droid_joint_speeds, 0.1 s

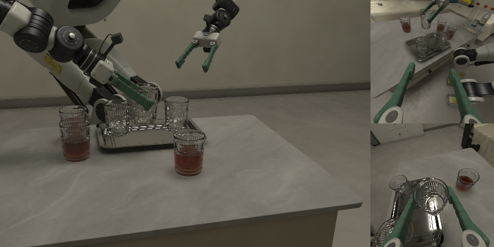R joints 23 73 -39 126 3 -13 -136, 450 -292 152, 60 53 -60, 66 -75 1, 77. L joints 80 62 -87 124 -24 1 -144, 369 116 169, 0 -83 -56, -100 0 0, 96. Torso joints 230. Camera 1083 -1177 468, -47 82 -34, 86 50 2

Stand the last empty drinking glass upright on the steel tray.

[0.52, -0.34, -0.12, -0.17, -0.79, 0.21, -0.27, 0.53, 0.00, 0.00, 0.00, 0.00, 0.00, 0.00, 0.00, 0.23, -0.001]
